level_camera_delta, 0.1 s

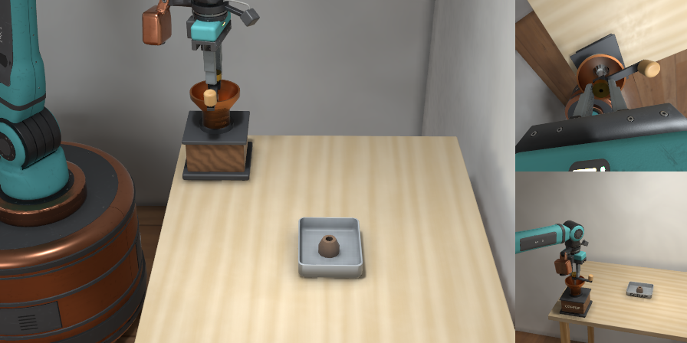R -100 731 1491, 0 100 0, -24 0 -97, 27. Camera 939, -1 54 84, 100 2 0

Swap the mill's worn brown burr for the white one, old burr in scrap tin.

R500500501500500500511
